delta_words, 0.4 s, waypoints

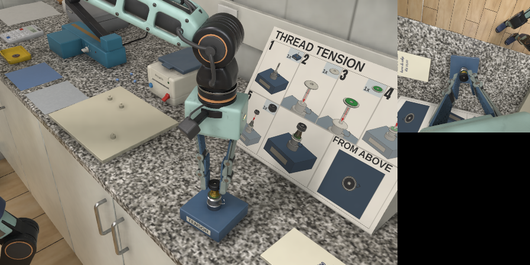R 29 518 575, 0 100 0, -95 0 32, 24. Base. Camera 621, 0 58 82, 100 0 0

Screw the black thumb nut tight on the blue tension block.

R near 1 cw 26 close 8
